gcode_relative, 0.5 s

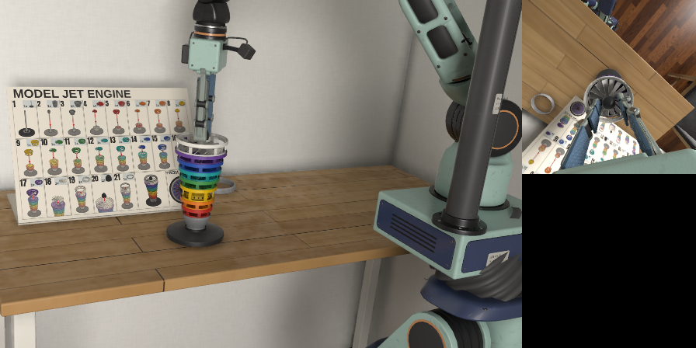R 377 411 1000, 0 0 -100, -82 57 0, 37. Base. Camera -768 911 1300, 83 -47 -30, -46 -88 10

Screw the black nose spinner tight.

G91 G1 X0.0 Y0.0 Z0.0 A0.0 B0.0 C18.7 S37.3
